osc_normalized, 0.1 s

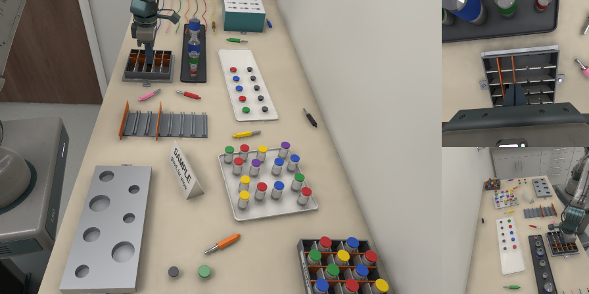R 419 438 29, 0 1 -100, -18 -98 -1, 1. Camera 403 -495 587, 20 66 -72, 97 -22 7

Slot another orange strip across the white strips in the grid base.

[0.000, 0.000, 0.000, -0.003, 0.003, 0.001, 0.71]
